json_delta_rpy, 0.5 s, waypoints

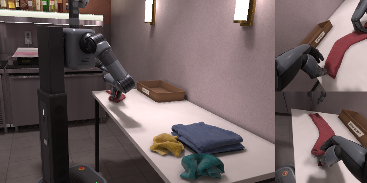R 369 14 827, -26 13 -96, 86 47 -17, 1, tips 17 42 121, 25 59 124, 6 60 124, -13 54 121. L 499 268 909, 6 -6 -100, -73 68 -8, 28, tips 17 -25 124, 26 -69 125, 6 -69 124, -15 -69 121. Base. Camera -701 -1486 1367, 64 73 -25, 76 -65 4

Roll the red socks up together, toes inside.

{"right": {"position": {"x": 13.7, "y": -5.2, "z": 7.5}, "rotation": {"roll": 5.8, "pitch": 16.5, "yaw": 0.4}, "grip": 0.00, "thumb": {"thumb_x": 4.1, "thumb_y": 26.2, "thumb_z": -13.3}, "index": {"index_x": -2.0, "index_y": -18.8, "index_z": -8.0}, "middle": {"middle_x": 0.0, "middle_y": -9.6, "middle_z": -4.2}, "ring": {"ring_x": 0.0, "ring_y": -0.6, "ring_z": 0.0}}, "left": {"position": {"x": -0.1, "y": 0.1, "z": -0.2}, "thumb": {"thumb_x": 0.1, "thumb_y": -0.2, "thumb_z": 0.1}, "index": {"index_x": -0.4, "index_y": 0.3, "index_z": 0.3}, "middle": {"middle_x": 0.0, "middle_y": 0.2, "middle_z": 0.1}, "ring": {"ring_x": 0.4, "ring_y": 0.3, "ring_z": 0.0}}}
